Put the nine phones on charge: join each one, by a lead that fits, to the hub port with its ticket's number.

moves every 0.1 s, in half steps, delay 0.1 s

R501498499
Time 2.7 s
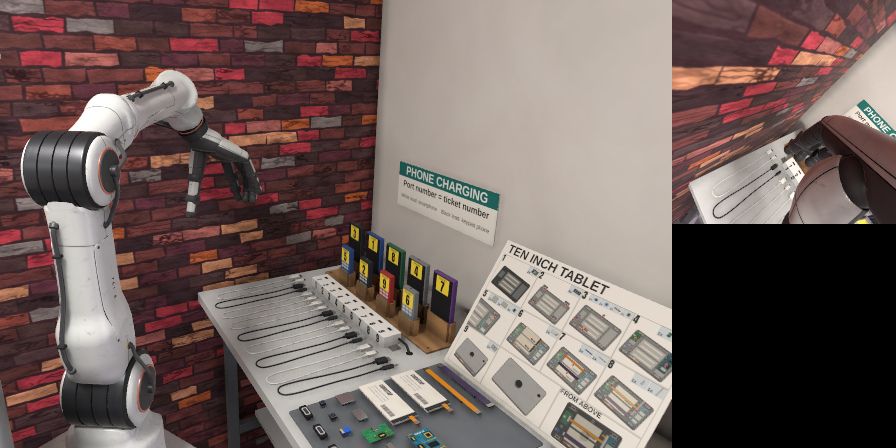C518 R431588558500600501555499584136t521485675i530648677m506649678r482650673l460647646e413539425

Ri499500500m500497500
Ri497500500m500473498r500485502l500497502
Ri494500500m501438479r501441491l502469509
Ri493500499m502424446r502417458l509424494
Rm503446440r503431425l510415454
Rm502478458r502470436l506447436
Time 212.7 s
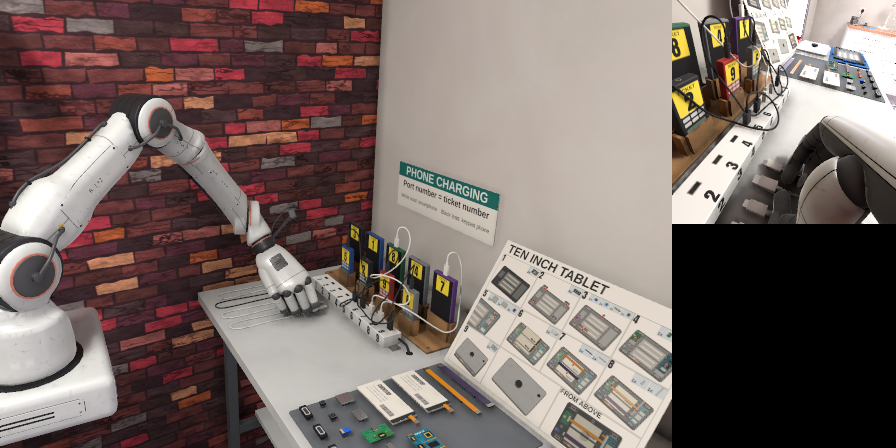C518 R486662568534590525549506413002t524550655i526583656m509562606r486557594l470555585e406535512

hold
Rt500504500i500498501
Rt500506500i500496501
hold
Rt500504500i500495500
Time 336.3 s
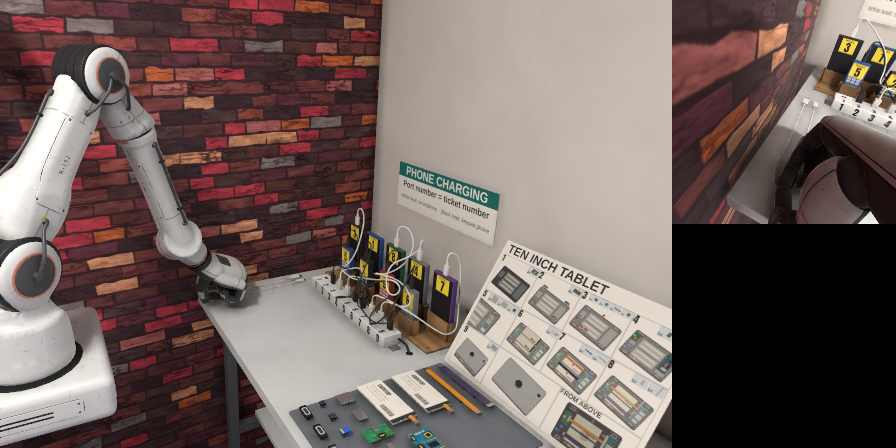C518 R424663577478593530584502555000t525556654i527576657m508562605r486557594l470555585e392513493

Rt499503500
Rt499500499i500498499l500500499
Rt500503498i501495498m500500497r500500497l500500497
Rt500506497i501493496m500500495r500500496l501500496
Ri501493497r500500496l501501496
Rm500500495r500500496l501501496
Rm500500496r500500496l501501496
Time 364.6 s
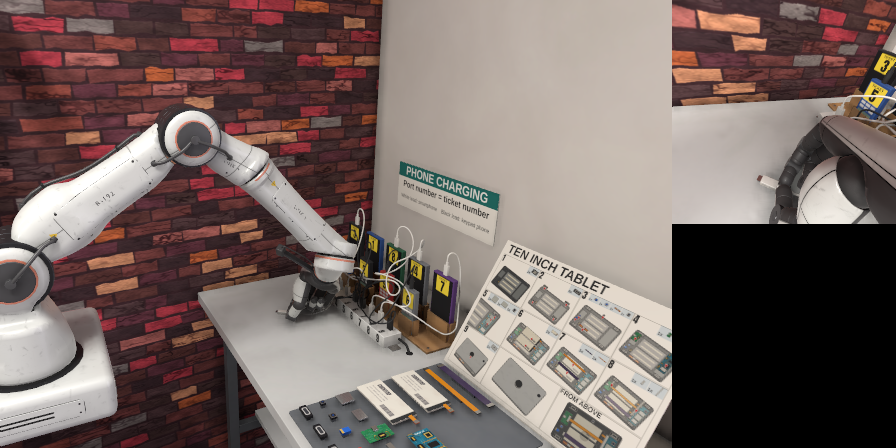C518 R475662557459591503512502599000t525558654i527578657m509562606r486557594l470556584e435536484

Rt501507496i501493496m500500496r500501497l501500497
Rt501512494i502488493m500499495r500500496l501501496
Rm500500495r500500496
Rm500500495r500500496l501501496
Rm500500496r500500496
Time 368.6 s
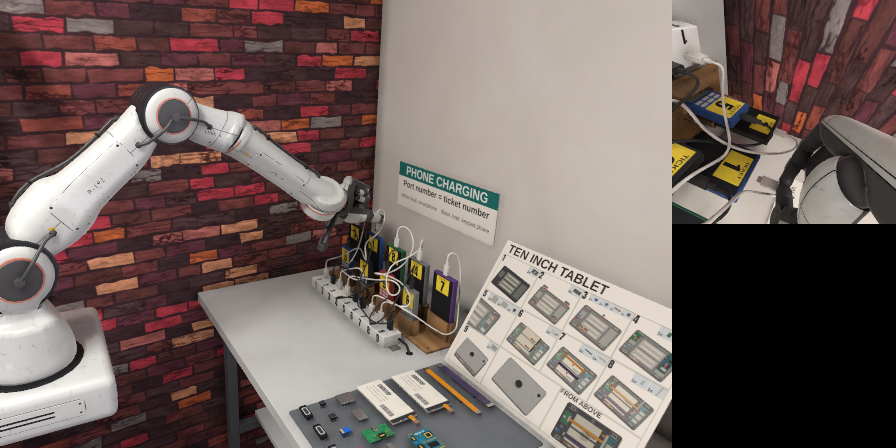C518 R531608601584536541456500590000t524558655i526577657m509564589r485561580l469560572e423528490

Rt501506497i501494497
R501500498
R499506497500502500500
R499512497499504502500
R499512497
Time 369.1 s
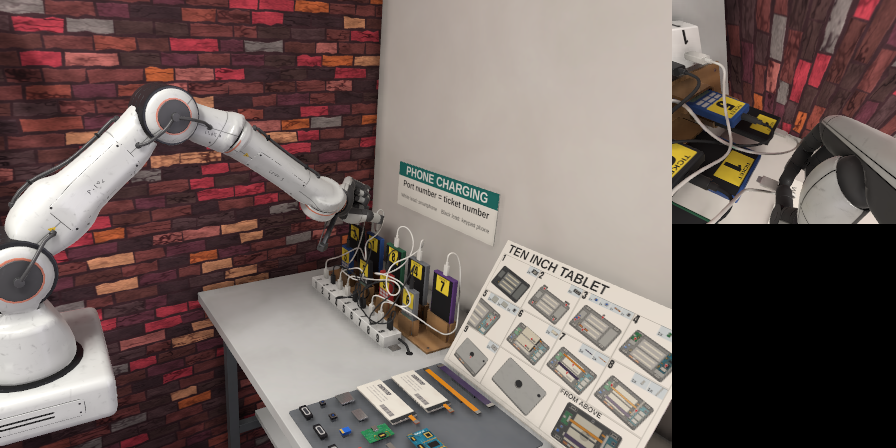C518 R531609601584536540457500590000t524558655i526577657m509564589r486562579l469560572e423528491

R499508496502502501500
R499504496
R497506497
Rt501508496i501492496
Rt502509495i502491495
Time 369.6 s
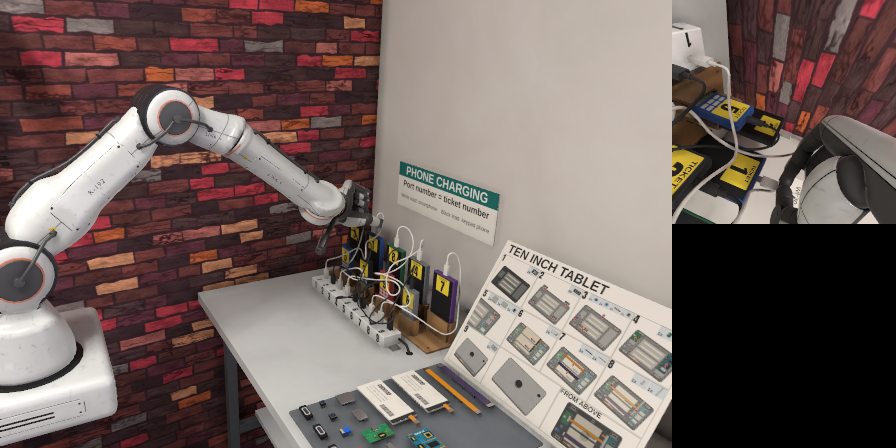C518 R531611601585536539458499591000t524558655i526577657m509564589r486562579l469560572e424529491

R499504496t502510495i502490495
Rt502511494i502489494
Rt503515491i503485491m500500501r500499501l500500501
Rt505524485i505477485m500499502l501499502
R499506496t506529480i507472480m500500501l501499501
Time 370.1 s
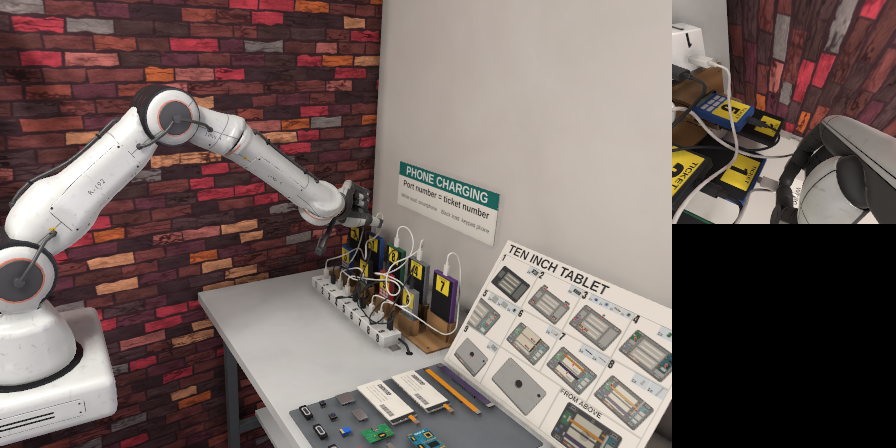C518 R531611601585536539458499591000t524558655i526577657m509564590r486561580l469559573e424529491

R499508496t506530480l501500500
R499510496r500501499
Rm500500499
R499512496
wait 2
R497516495
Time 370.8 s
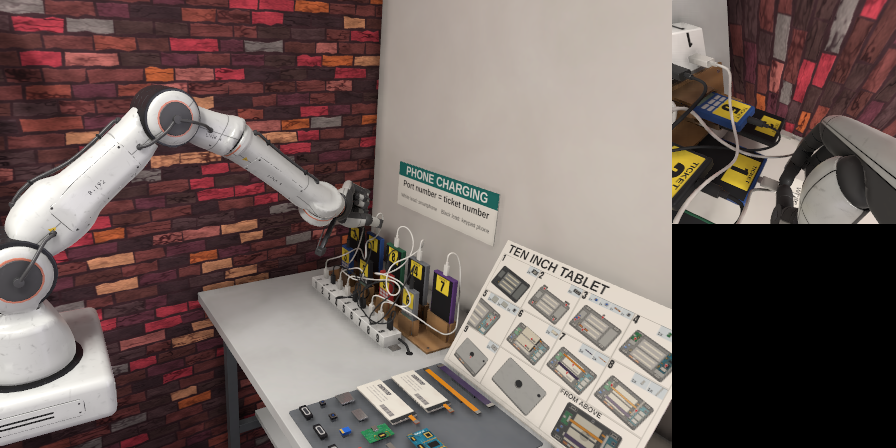C518 R531611600585536539458499591000t524558655i526577657m509564589r486561580l469559572e424529491

R497520495
R497524495
R497528495
R497532495
R497534495
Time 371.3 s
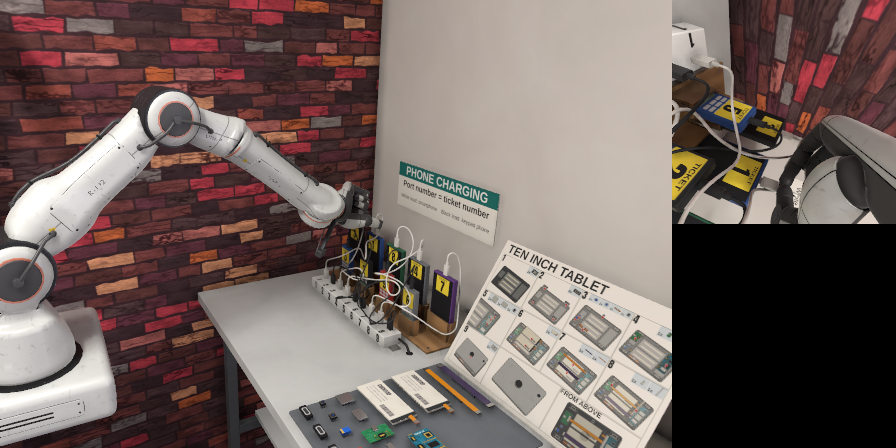C518 R531613600585535540458499591000t523558655i526577657m509564589r486561580l469559572e424530492

hold
hold
hold
R497514495
R499502497500500500500t505523486i505478486
R499498497t501508496i501492496
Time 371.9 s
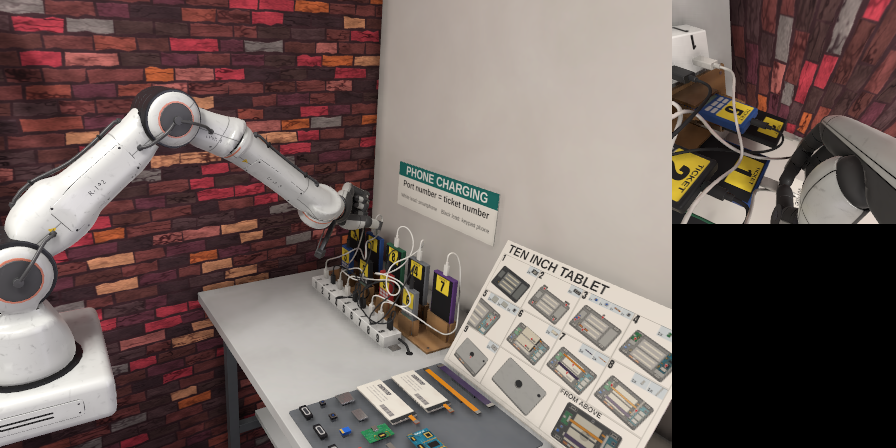C518 R531613600585536540458499591000t524558655i526577657m509564589r486561580l469559572e424530492

Rt500499500i500501500
hold
Rt500498500i500503500
Rt500497500i500503500
Rt500493500i499506500m500499503r500499502l500499502
Rt501491499i499509499m500499508r500500505l500499504
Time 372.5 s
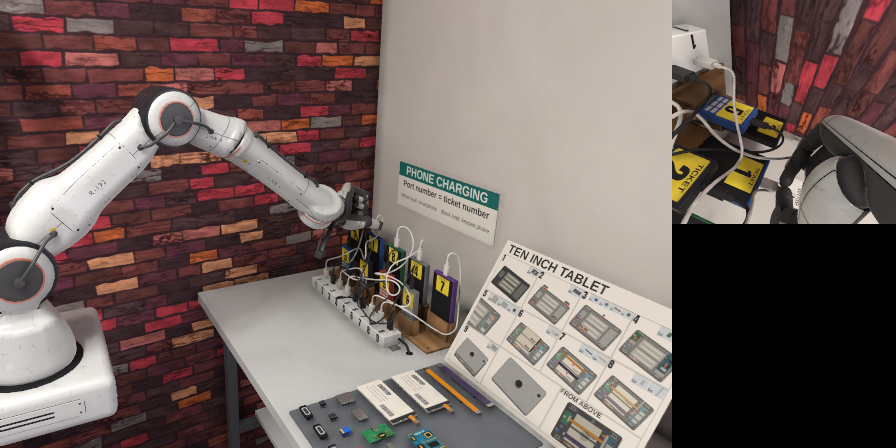C518 R531613600585535540458499591000t523556655i526580657m509564589r486561580l469559572e424530491

Ri499505499m500497510r500497508l500498504
Ri500502500m500499510r500499504l501498508
Rt500499500m500500503r500496506l501498506
Ri500499500m500500503r500497505l500501504
Rm500500503l500500503
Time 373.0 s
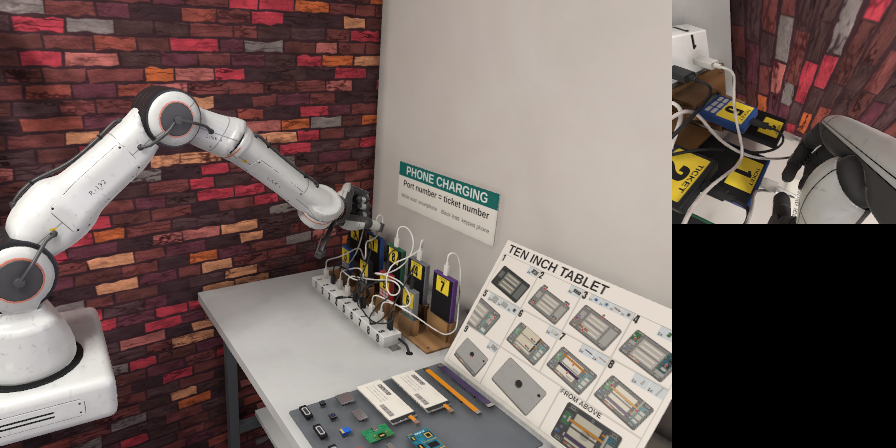C518 R531613600585535540458499591006t524547654i525587657m509561601r486558588l469556581e424530492

Rr500500503
Rm499501503r500501502l501499501
Rl501499501
hold
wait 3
R479482487
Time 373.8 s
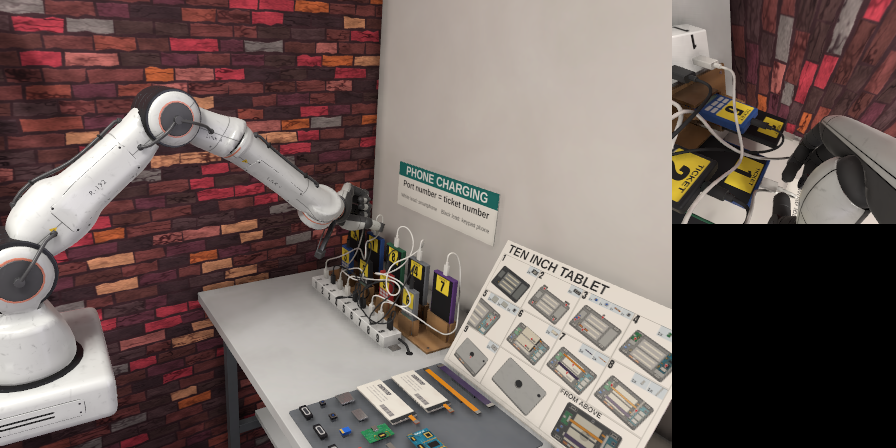C518 R531613600585535540458499591006t524547655i525587657m509562605r486557594l470555585e424530491

R457468477t500497500i499503500
R440464466499500502500t500491500i499508500
R430476456496498505500t500489501i499510500m500500501
R419486444493498508500t499492500
R410492433492498510500
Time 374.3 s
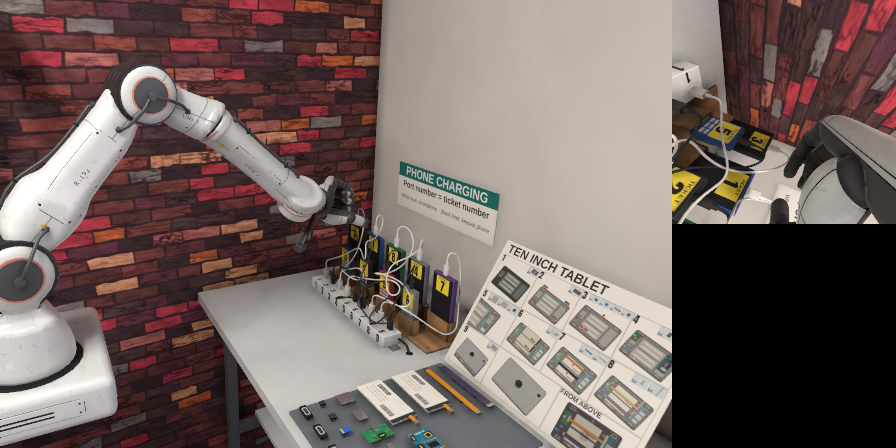C518 R517607592584537540457499590020t524538655i524596657m509562605r486557594l470555585e416519486

R408482428492498510500t500499500
R415466426494496511500
R423450426496496511500
R427448426496494511500
R427474428494494513500
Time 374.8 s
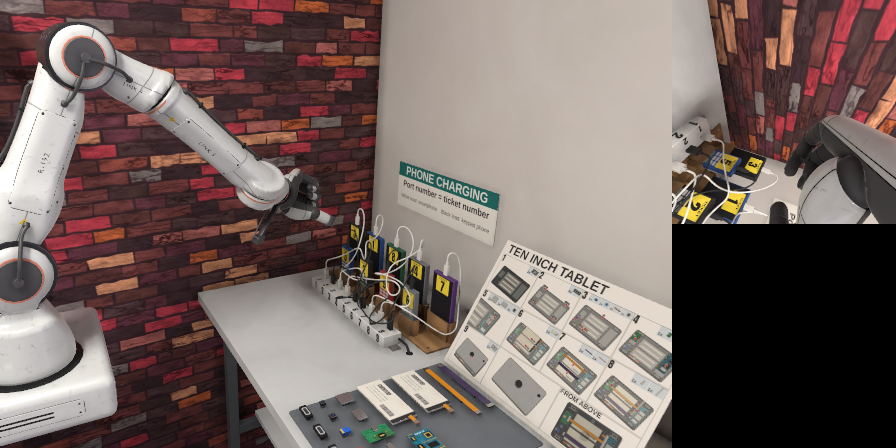C518 R494599573579546541454499589022t524536655i524597657m509562606r486557594l470555585e398504470

R426512430491496516500
R443544450491498514500
R466556470492500510500
R484540484
R494514494497500503500
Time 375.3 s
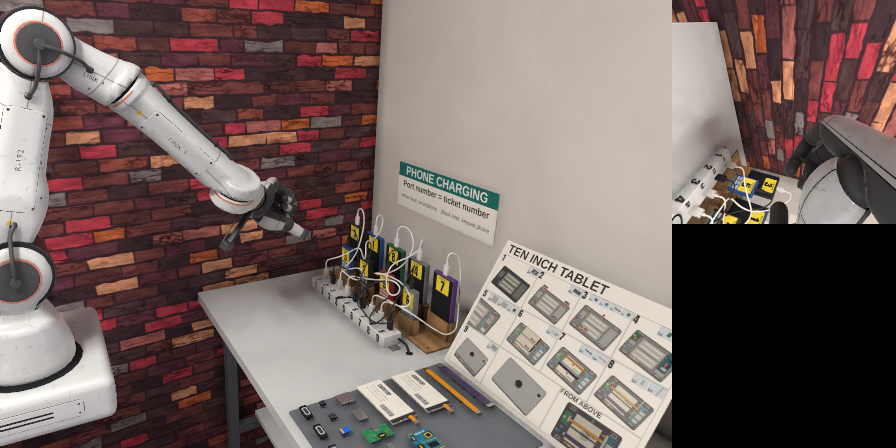C518 R479607560572556540451500587022t524536655i524597657m509562606r486557594l470555585e387500461

R499498497
hold
hold
hold
hold
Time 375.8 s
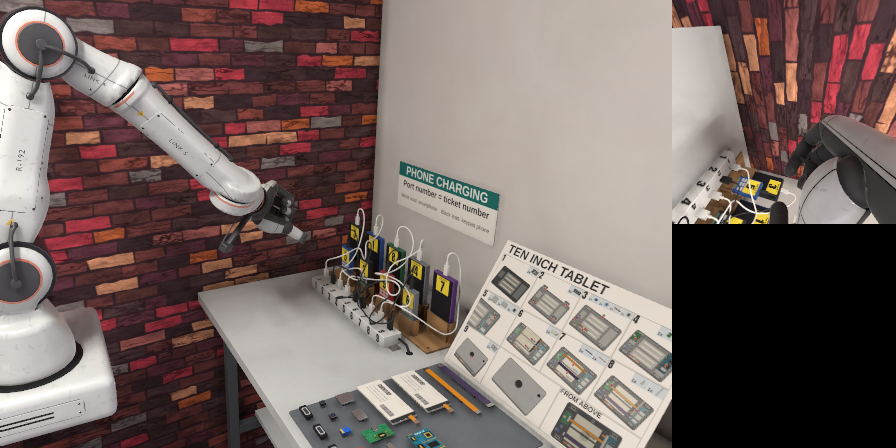C518 R479607560572557540451500587022t524536655i524597657m509562606r486557594l470555585e387500461

hold
hold
hold
hold
hold
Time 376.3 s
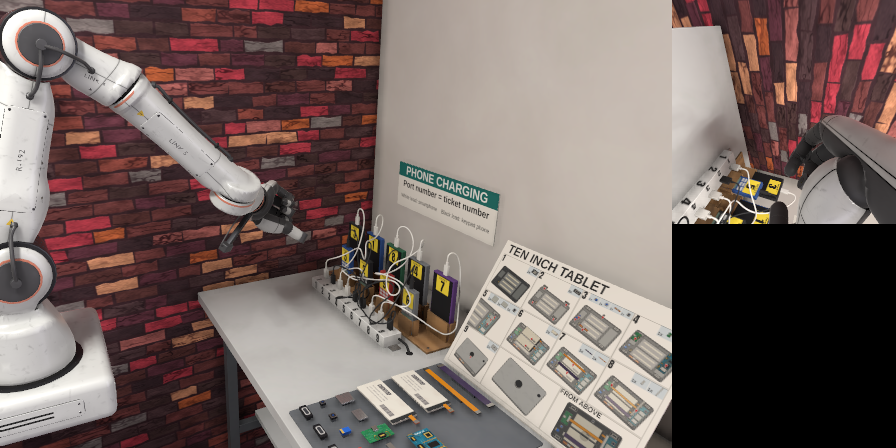C518 R479607560572557540451500587022t524536655i524597657m509562606r486557594l470555585e387500461

done
